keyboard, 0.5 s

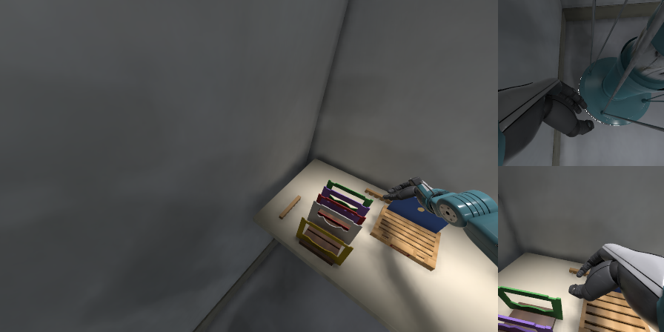R 472 483 412, -36 81 46, 77 -2 64, 10, tips 15 29 125, 15 65 125, 7 43 74. L -243 813 -102, 19 75 -63, -25 -58 -77, 26, tips 15 -26 125, 22 -67 125, 4 -67 125. Base. Camera 1424, 0 66 75, 100 0 0

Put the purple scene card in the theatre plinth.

R> a106 f7 w10 i1 q2 j1 x1 L> x1
